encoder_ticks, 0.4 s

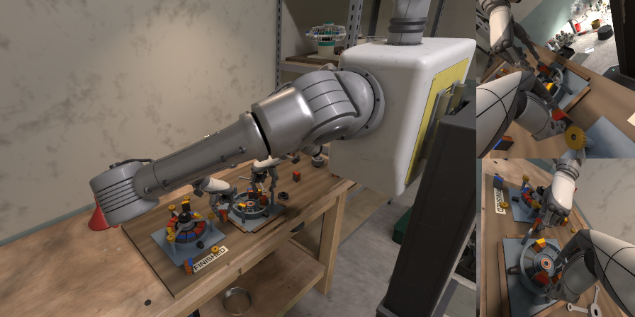R joints 68 37 -113 126 6 -59 92, 426 16 110, 0 -1 -100, 71 70 -1, 23, tips 14 24 134, 16 78 135, 7 47 79, -11 44 71. L joints 43 59 -71 115 90 -49 -53, 468 179 72, 0 0 -100, 25 97 1, 10, tips 16 -32 134, 16 -69 135, 7 -48 74, -11 -44 65. Torso joints 934. Base. Camera -173 654 709, 67 -58 -47, -67 -74 -4
2818,2468,764,3484,2111,1372,3090,23,14,24,134,16,78,135,7,47,79,-11,44,71,2539,2717,1243,3352,3070,1494,1446,10,16,-32,134,16,-69,135,7,-48,74,-11,-44,65,934,0,0,2048

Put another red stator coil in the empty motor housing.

2840,2626,741,3623,2082,1370,3081,23,14,24,134,16,78,135,7,47,80,-11,44,71,2594,2714,1256,3362,3145,1419,1374,0,16,-46,130,18,-56,131,7,-48,69,-11,-45,61,934,0,0,2048
